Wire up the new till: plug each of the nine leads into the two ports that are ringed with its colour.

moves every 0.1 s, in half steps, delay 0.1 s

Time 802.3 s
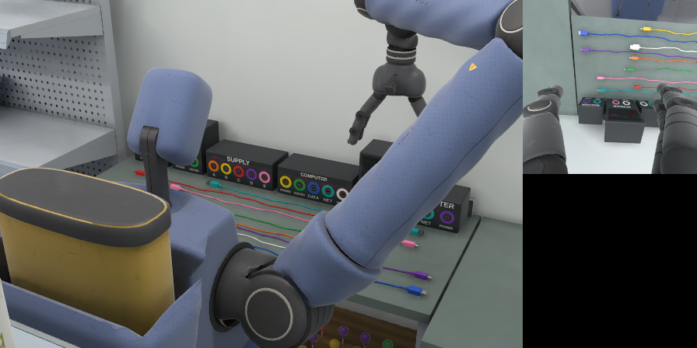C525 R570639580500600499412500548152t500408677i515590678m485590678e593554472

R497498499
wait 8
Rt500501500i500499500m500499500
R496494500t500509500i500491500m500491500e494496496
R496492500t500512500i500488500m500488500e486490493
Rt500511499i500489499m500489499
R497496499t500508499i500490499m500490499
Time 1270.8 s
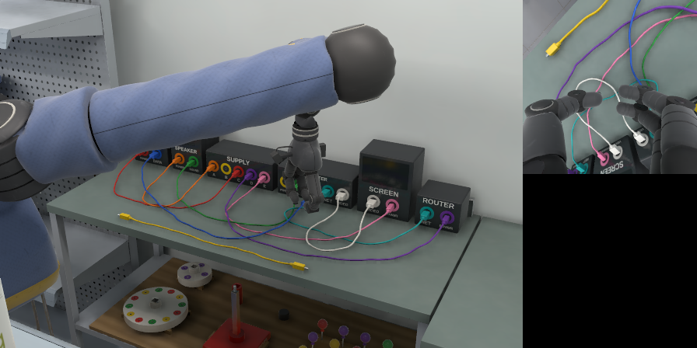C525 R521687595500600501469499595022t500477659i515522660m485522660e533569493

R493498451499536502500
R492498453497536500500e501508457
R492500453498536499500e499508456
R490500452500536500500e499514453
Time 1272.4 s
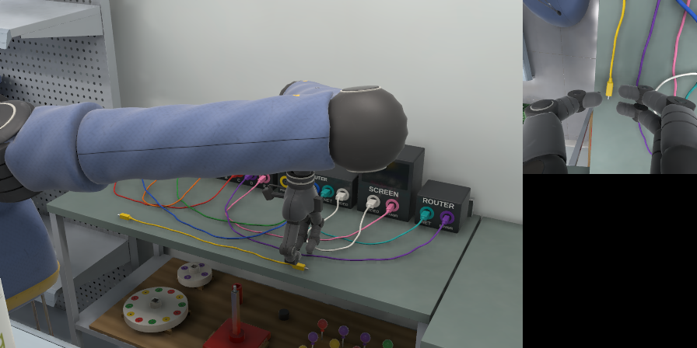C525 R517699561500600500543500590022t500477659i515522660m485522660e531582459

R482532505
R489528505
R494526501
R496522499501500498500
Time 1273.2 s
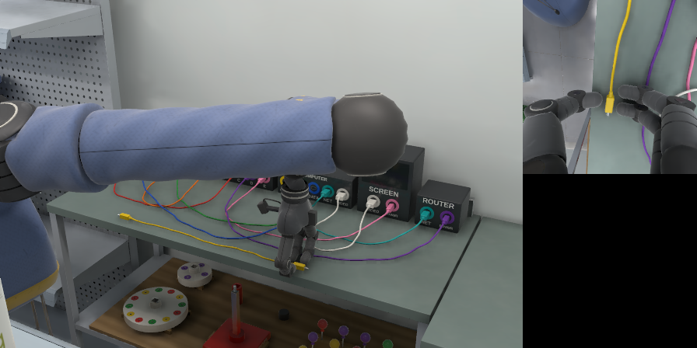C525 R514708562500600500542500591022t500477658i515522659m485521659e533585463

R497492498m500501501
R496492499t500499501
hold
R497494500
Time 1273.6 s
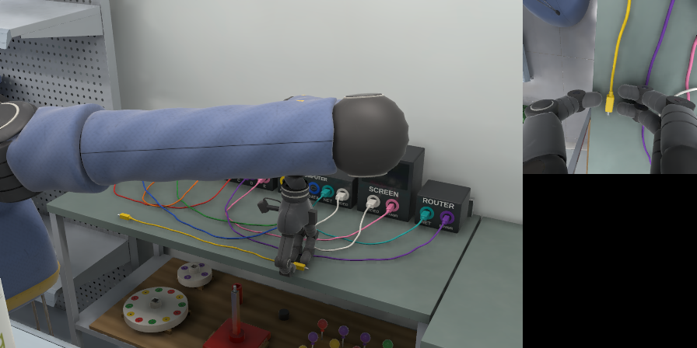C525 R514707562500600500542500591023t500477659i515522660m485522660e533585462

hold
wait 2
Rt500506500i500495500m500495500
hold
Ri500495500m500495500
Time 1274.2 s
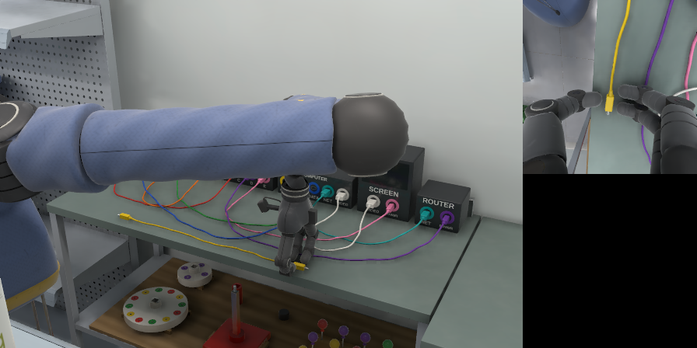C525 R514707562500600500542500591021t500478659i515521660m485521660e533585462

Rt500503500i500495500m500495500
Rt500503500i500495500m500495500
Rt500504500i500494500m500495500
Rt500499500i500494500m500499500
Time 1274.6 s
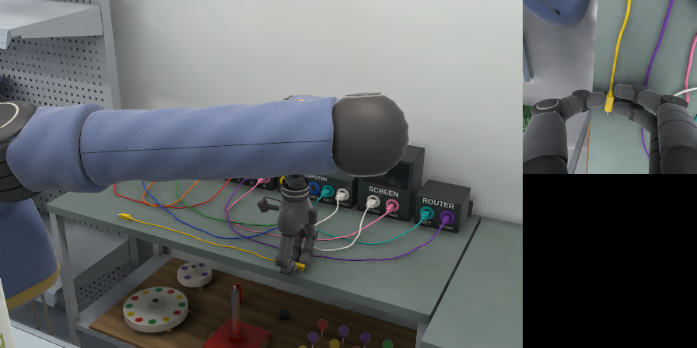C525 R514707562500600500542500591009t500483659i515514660m485515661e533585462

Ri500498499
Rt500509495i500493496m500492496
Rt500519488i500487491m500485491
Rt500524484i500482489m500480488
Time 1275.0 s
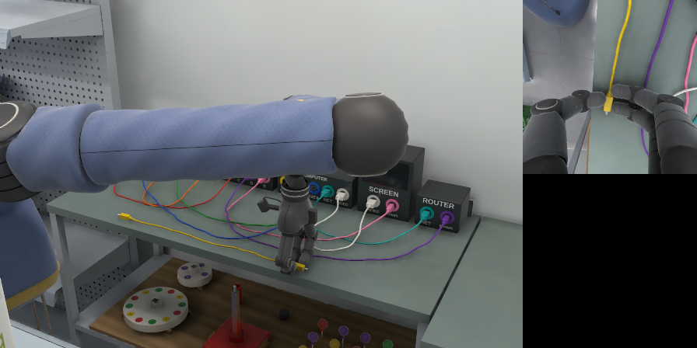C525 R514707562500600500542500591005t500484659i515510660m485513660e533585462

Rt500523484i500482488
Rm500480488
Ri500481488m500479488
hold
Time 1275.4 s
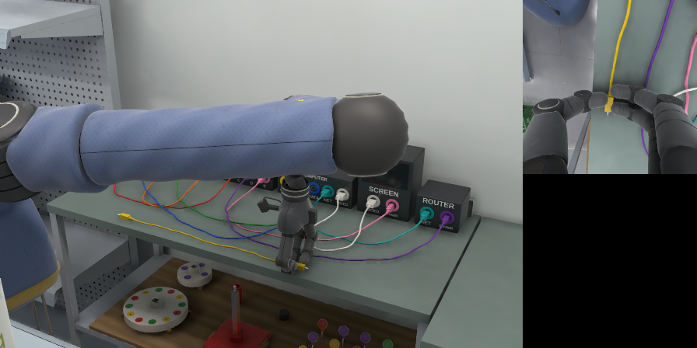C525 R514707562500600500542500591003t500485659i515510660m485513660e533585462

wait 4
R497496500
R497490500e498490499
R497480498e497490493
R497472500
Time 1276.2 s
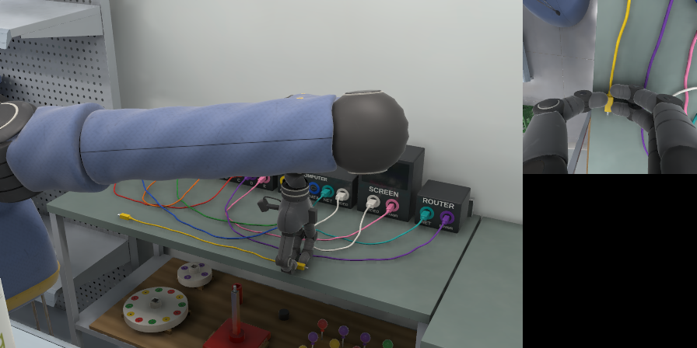C525 R514706562500600500542500591003t500485659i515510660m485513660e533584462

R496468499
R497466500
R497466500
R498474499
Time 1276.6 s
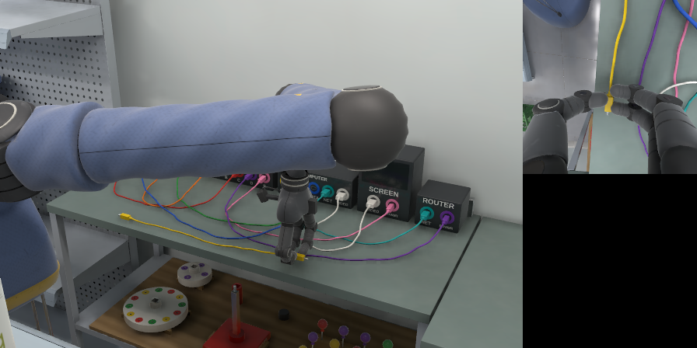C525 R514700562500600500542500591003t500485659i515510660m485513660e532582461

R497486500
R497494500
hold
hold
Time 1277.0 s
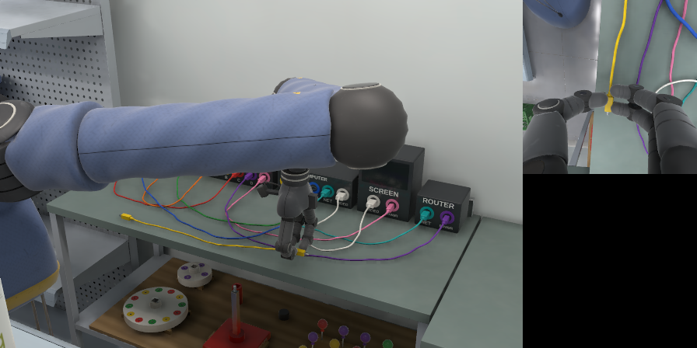C525 R514697562500600500542500591003t500485659i515510660m485513660e532581460

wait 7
R494484515499486502500
R493470531499472502500
R490464542497464500500e505474542
R490466542497464500500e503472544
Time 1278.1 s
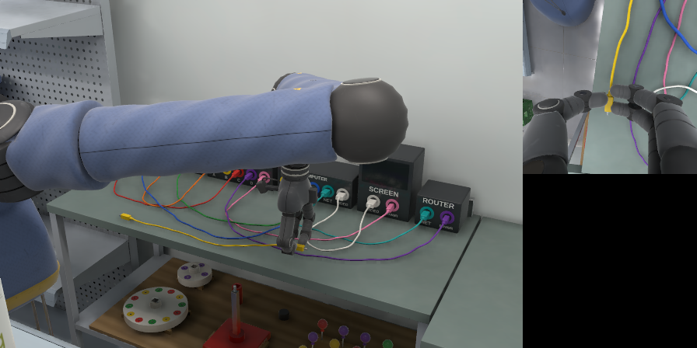C525 R514695565499600500533501594003t500485659i515509660m485513660e532579464

R491470545498464503500e502472550
R490474546498464503500e499464553
R487480550499464502500e495456567
R488484555497464500500e496460568
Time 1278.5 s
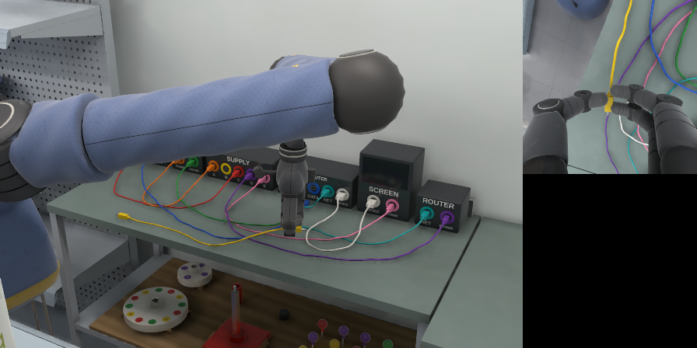C525 R512689574497600497507503600003t500485659i515509660m485513660e533572475

R486490559497464500500e498476569
R486494561497464500500e497486574
R484496565499464502500e495488577
R484496565499464502500
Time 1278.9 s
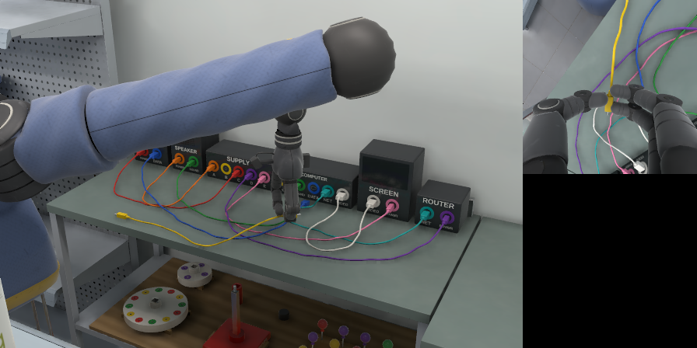C525 R510687586498600494480505598003t500485659i515509660m485513660e532565491

R484496562497464500500
R484498562498464499500
R484496565498464499500
R485496563498464499500e483488573
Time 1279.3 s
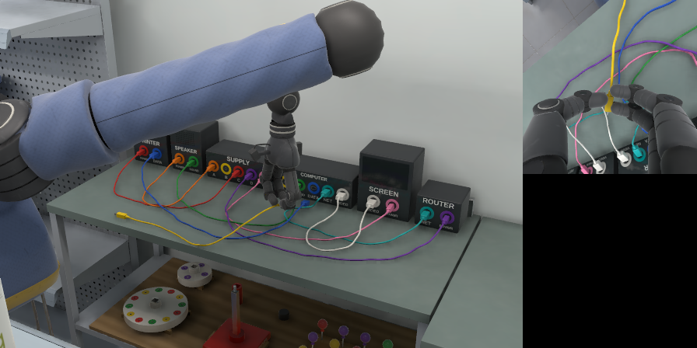C525 R507687600498600492455506589003t500485659i515509660m485513660e530562508

R485496563497464500500e481488577
R485498563497464500500e479492576
R486502566498464499500e478498577
R487510567498464499500e476500576
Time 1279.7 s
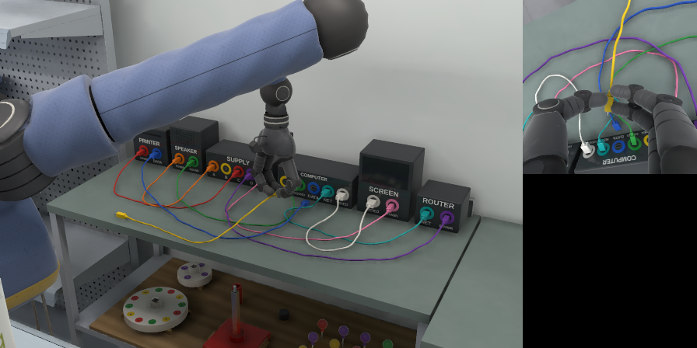C525 R505687614500599489433508574003t500485659i515509660m485513660e525559525

R488518570498464499500
R488526572498464499500
R492530570500466497500
R495530560500472497500
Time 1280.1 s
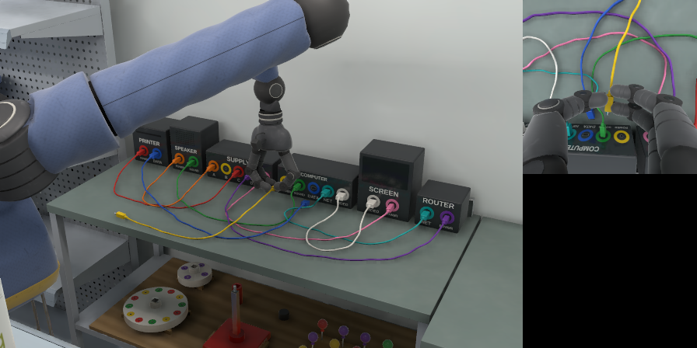C525 R503692629503599488416509553003t500485659i515509660m485513660e519559542

R496520534500484497500
R498504510
hold
hold
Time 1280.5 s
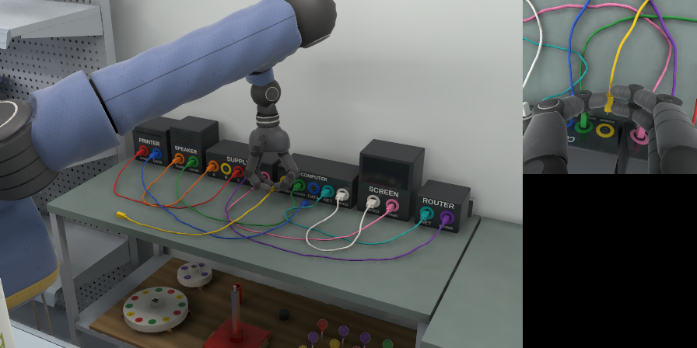C525 R503696637506599487410511541003t500485659i515509660m485513660e516562551

R497498500
hold
hold
hold
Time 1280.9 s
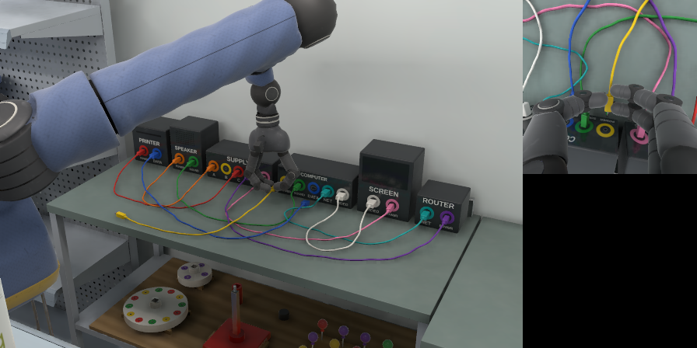C525 R503696637506599488410511542003t500485659i515509660m485513660e516562551

hold
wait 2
R502496511
R510494521
R512494525
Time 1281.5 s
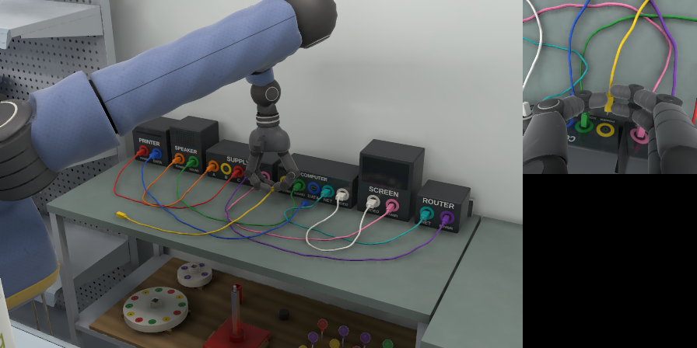C525 R503696638506599488410510542003t500485659i515509660m485513660e516562552

R512496525
R508496520500500500500
R505496513e492502514
R503500509
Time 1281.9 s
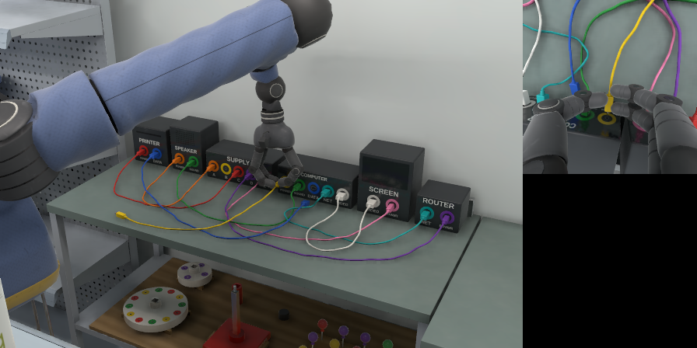C525 R506696643506599488410510542003t500485659i515509660m485513660e514563555

R503504509
R501508508
R501508506
R499506504
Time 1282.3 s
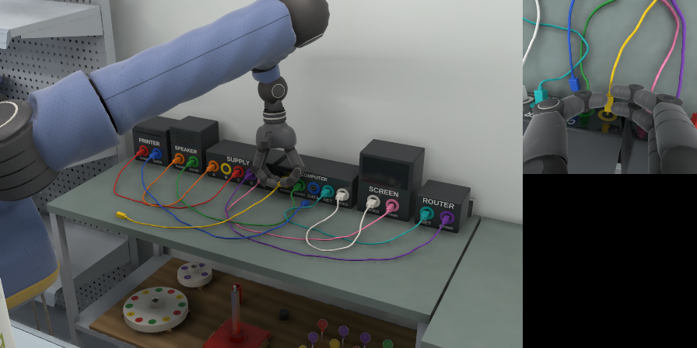C525 R507697645506599488410510542003t500485659i515509660m485513660e513563557

R499502504
R502498501
R503498500
R498498503
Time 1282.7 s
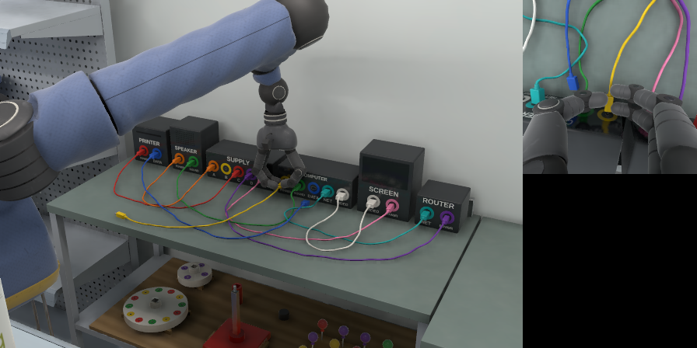C525 R508698646506599488410510542003t500486659i515509660m485513660e513564558

R494496505500500500500
R497496505
R499496504
R501496506
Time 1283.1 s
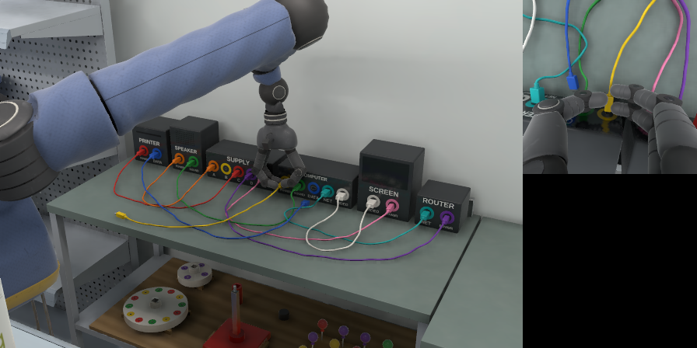C525 R508698646506599488410510542003t500485659i515510660m485513660e513564558

R501496506
R501496506t500523483
hold
hold
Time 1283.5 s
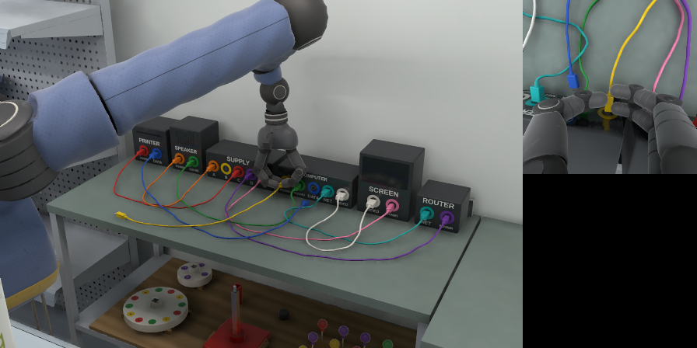C525 R508698646505599488410510541003t500486659i515510660m485513660e513564559

R501496508503500500500
R502498511504500498500
R504498512504500498500
R504496512504500498500
R505496513504500498500
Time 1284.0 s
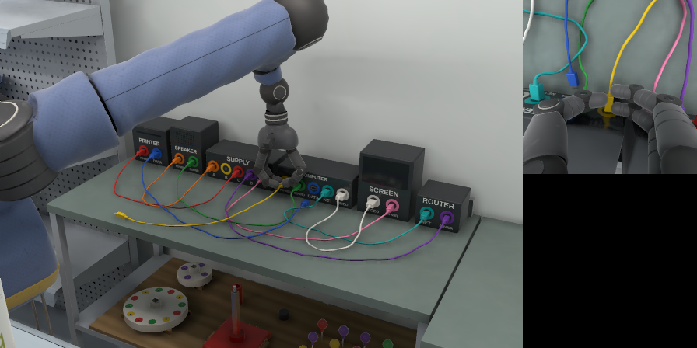C525 R509699647506599490410510541003t500486659i515510660m485513660e513565558

R506496516504500498500
hold
R507496517
hold
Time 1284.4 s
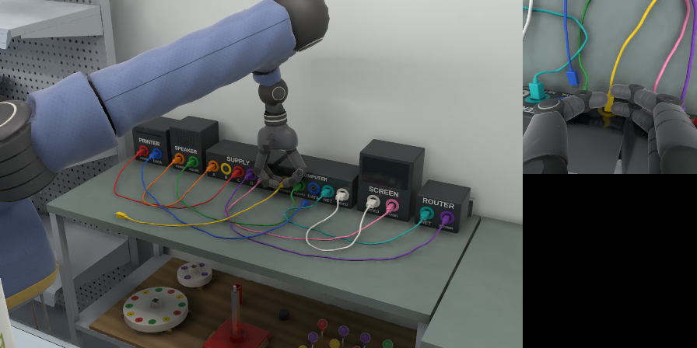C525 R509699647508599492409510541003t500486659i515510661m485513660e514565557

hold
R503496509t500521485i500483489m500481489
R499496502t500509493i500495494m500493494
R497496500t500494500i500509499m500506499
R497496498t500489500i500514500m500511500
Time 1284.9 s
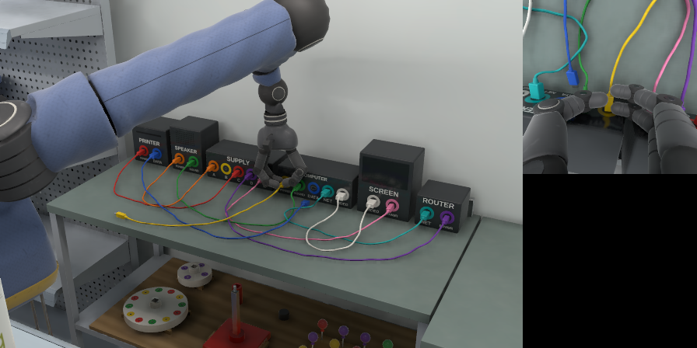C525 R509699647508599492409510541003t500485659i515510660m485513660e514565557

R494492498t500488501i500515501m500512501
R494488498t500489501i500508501m500511501
R496482499m500507500
R495474497t500499500m500505500e498486496
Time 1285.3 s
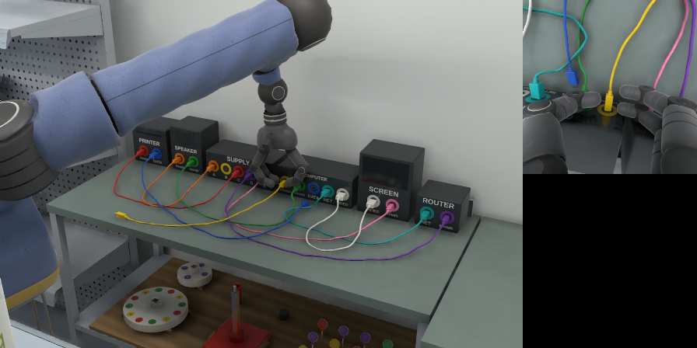C525 R509698647508599492410510541028t500474659i515524660m485524660e514564556

R490470483502502501500t500503500m500501500e504484483
R481472465503504502500m500497500e516486460
R474482450507506505500
R471490443509506509500m500497500
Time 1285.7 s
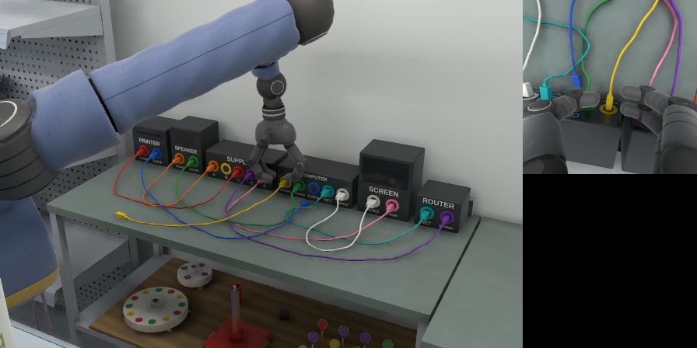C525 R507693644507600494410509543029t500474659i515524660m485527660e515560551

R468496441508506510500
R471498448507506507500
R480498469504504505500
hold
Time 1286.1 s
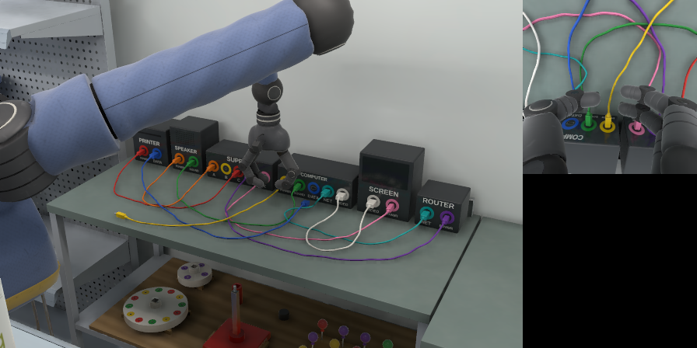C525 R501692632502600500412502547027t500474659i515524660m485524660e522561536

hold
hold
hold
hold
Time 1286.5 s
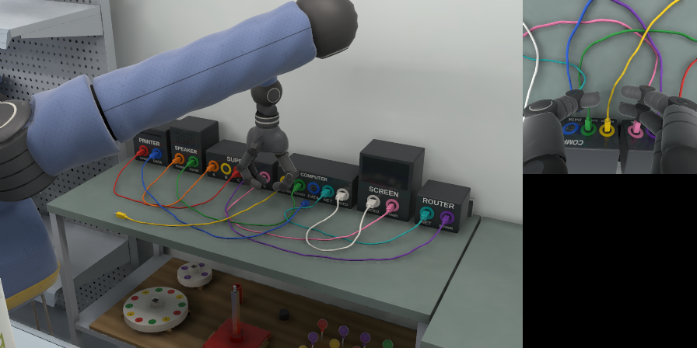C525 R500692631500600500412500548027t500474659i515524660m485524660e523562534

R480472498500492500500t500501499i500499499m500499499e496482499
R459450496500482500500t500506497i500494498m500494498e490464498
R435454496501470498500t500502499i500498499m500498499
R417478493500464500500t500507497i500494498m500494498
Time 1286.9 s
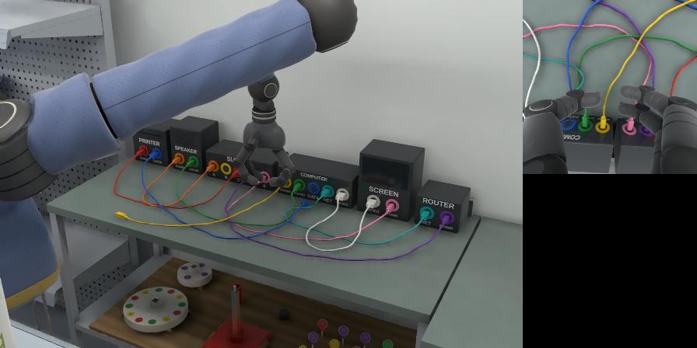C525 R496687631500600500409500542024t500476658i515523659m485523659e522558534

R407492494500462500500t500500501i500499500m500499500
R407498494500462500500t500504499i500495499m500496499
R408498492499462502500t500496502i500503502m500503502e482488533
R408498492499460502500i500503502
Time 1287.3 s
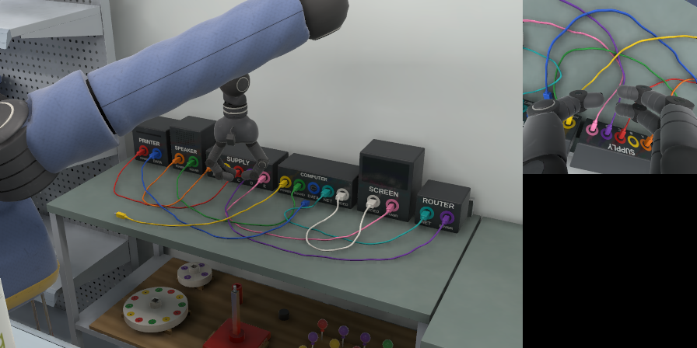C525 R478685630501600501401500516016t500480657i515519658m485519658e519554538

R408496492500460500500
R406498491500462500500t500499501
R405498492499462502500
R408500492499462502500e475492543
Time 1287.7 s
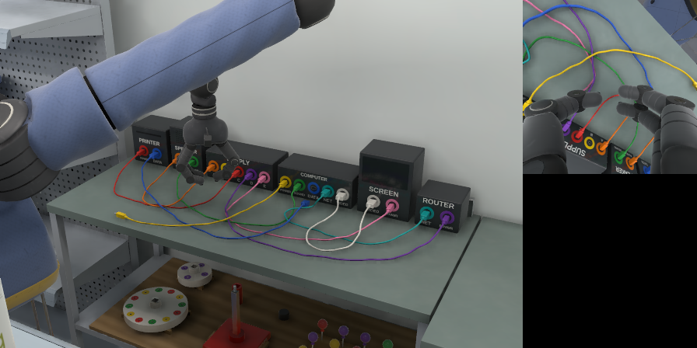C525 R459684628500600501401501487022t500477658i515521660m485521660e514551547

R408498492500462500500e470488547
R408498492500460500500e470492547
R408498492499462502500e466494549
R408500492499462502500
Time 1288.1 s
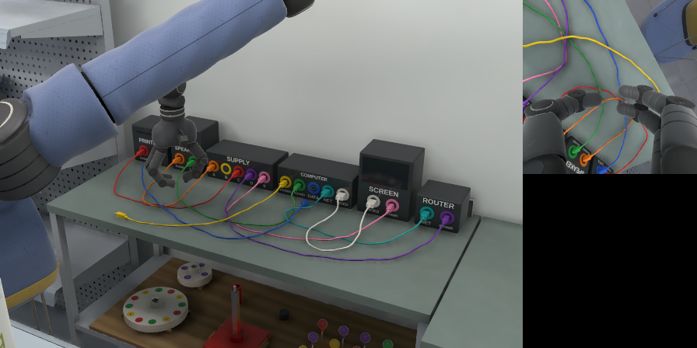C525 R440684626500600501408501460022t500477659i515521660m485522660e507548557

R407502494500462500500
R407510494500462500500
R407528494499462502500
R410544493499464502500e456528570
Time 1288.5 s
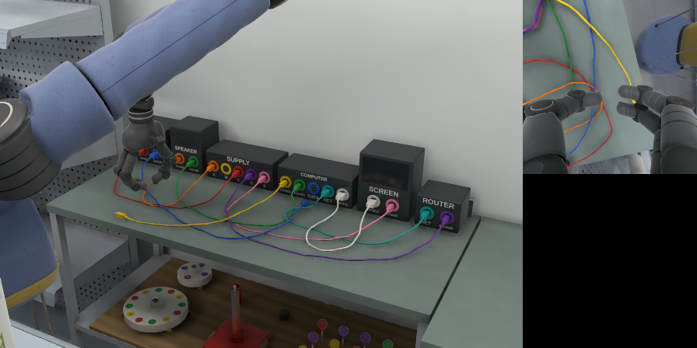C525 R421686625500600500423500436022t500477659i515521660m485522660e498547570

R422556492500468500500e458536568
R436556494500474500500e463540560
R463534496
R487510498502496501500
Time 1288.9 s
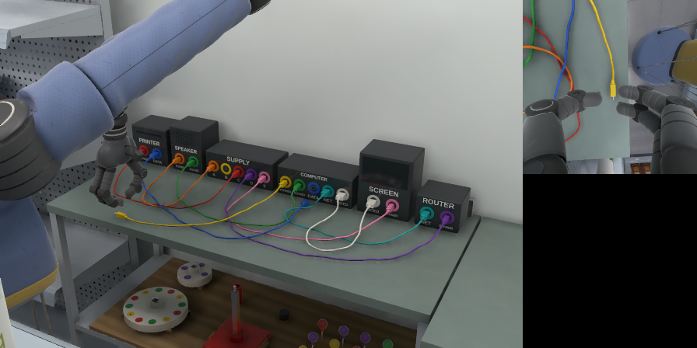C525 R405697624500600500441500420022t500477659i515521660m485522660e488554585

hold
R500498497
R498502499500498500500
R507514497498490499500
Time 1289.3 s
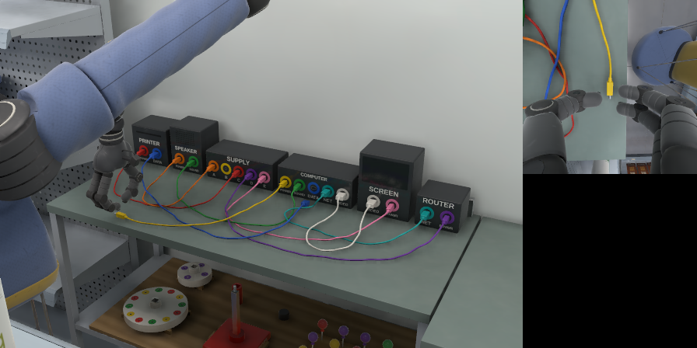C525 R403698623500600500442500418022t500477659i515521660m485522660e488555586

R513528495498484499500
R512534494500486500500
R505530496500492500500
R501526498500496500500
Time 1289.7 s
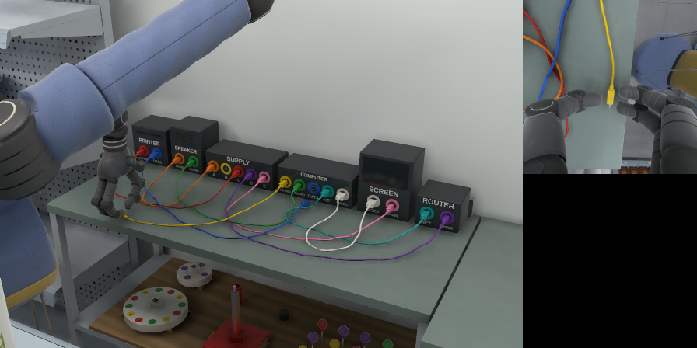C525 R406703623500600500449500414022t500477659i515521660m485522660e489559586

R498524499
R497514500
hold
hold
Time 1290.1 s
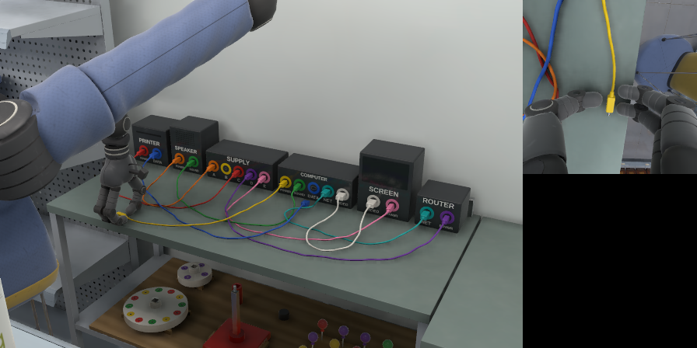C525 R406707622499600500451499413022t500477658i515521659m485521659e490562587

R497500500i500501501
R497492500
Ri500501501
hold
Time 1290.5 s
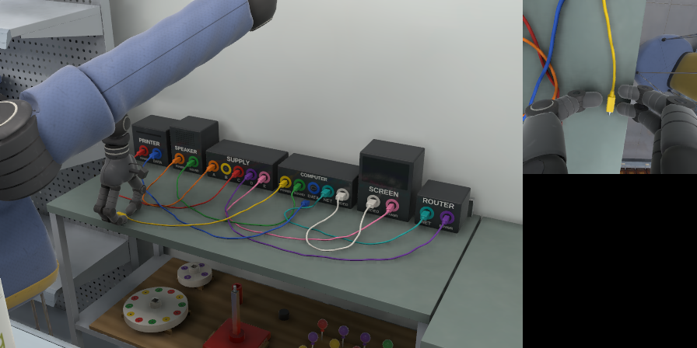C525 R406707622499600500451499413022t500477659i515522660m485522660e490562587

R497496498
hold
Rt500504500i500495500m500496500
Rt500505500m500495500
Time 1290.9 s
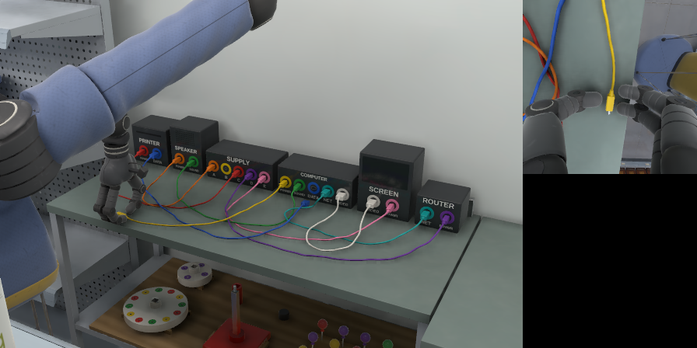C525 R406707622499600500451499413022t500477659i515522660m485522660e490561587

Ri500495500m500495500
Rt500503500i500495500m500495500
Rt500503500i500495500m500495500
Rt500503500i500495500m500495500
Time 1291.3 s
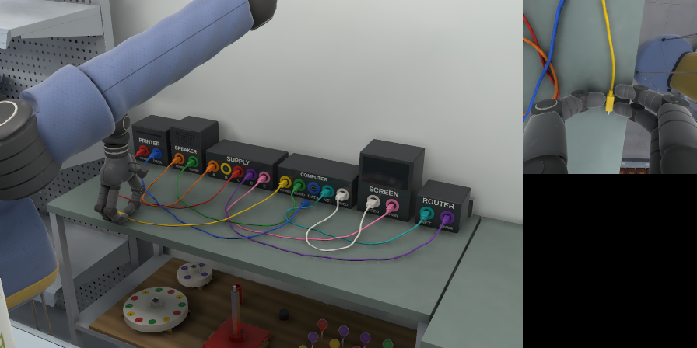C525 R406707622499600500451499413011t500482659i515515660m485516660e490561587

Rt500504500i500495500m500495500
Rt500499500i500495500m500501500
Ri500498499
Rt500509495i500493496m500492496
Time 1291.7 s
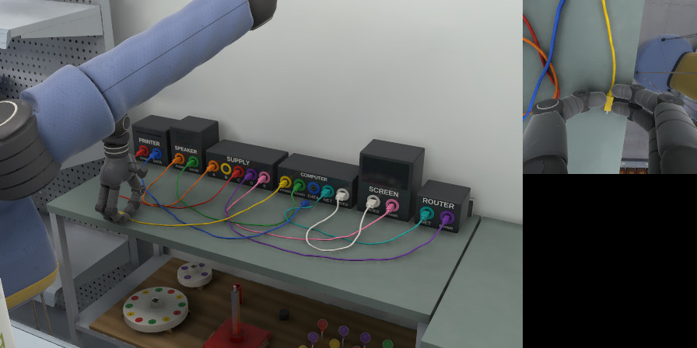C525 R406706622499600500451499413007t500483659i515511661m485514661e490561587

Rt500518489i500487491m500484492
Rt500523484i500482488m500479488
R497498500t500523484
Ri500482488
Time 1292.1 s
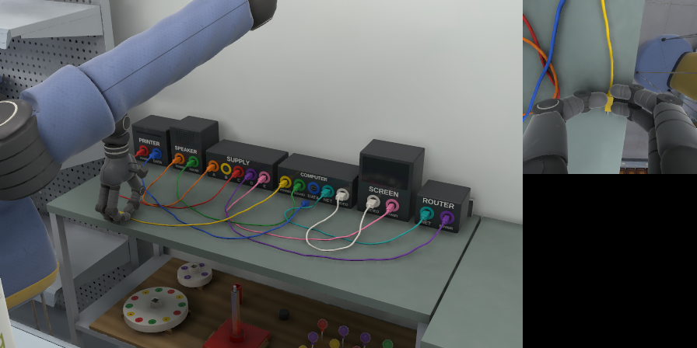C525 R406707622499600500451499413003t500485658i515510660m485512660e490561587

Ri500481488
Rm500479488
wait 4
R497494500e500492497
R498486499
R498478499
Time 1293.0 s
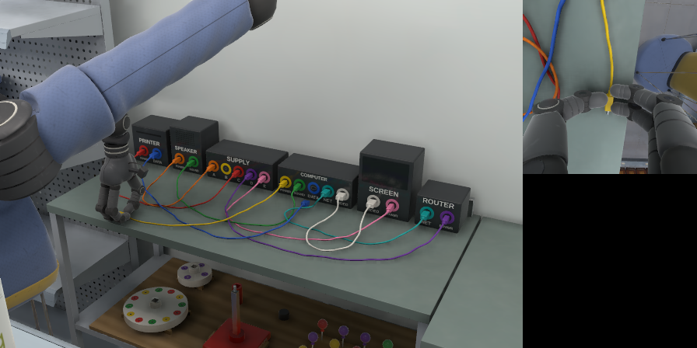C525 R406706622499600500451499413003t500485659i515509660m485512660e489561587

R498472499
R497468500
R497466500
R496468499
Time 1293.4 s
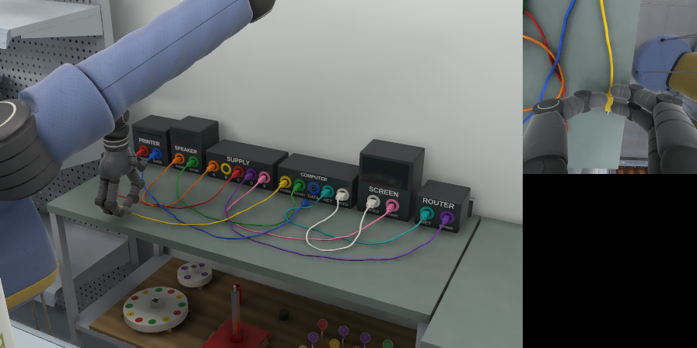C525 R406701622499600500451500413003t500485659i515509660m485512660e489557585

R496480499
R497492500
hold
hold
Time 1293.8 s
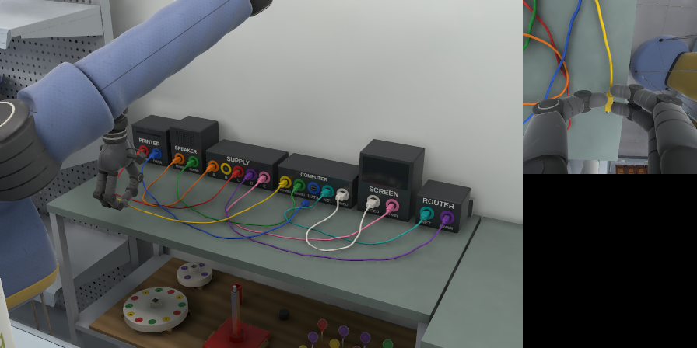C525 R406697622500600500451500413003t500485659i515509660m485512660e489554583

hold
hold
R498500499
hold
hold
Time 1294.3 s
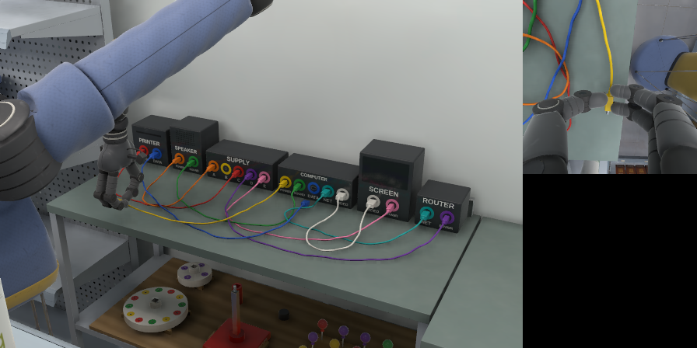C525 R406697622499600500451499413003t500485659i515509660m485512660e490554583

hold
R510486510500516497500
R525472520500530497500
R533466526498538499500e516480474
R536468525498538499500
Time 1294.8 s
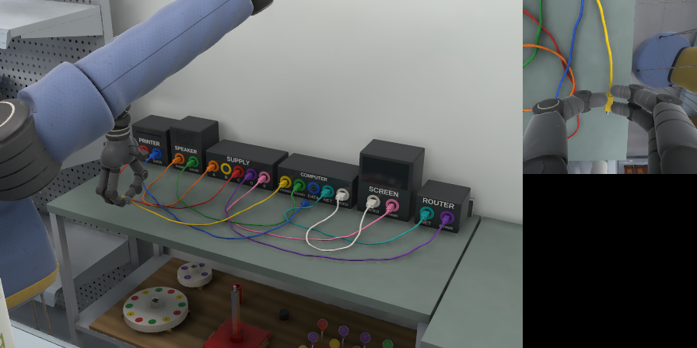C525 R409695624500600499442500419003t500485659i515509660m485512660e491552581

R537472528498538496500
R537478528498536496500
R538484529497538498500
R541490529497538498500
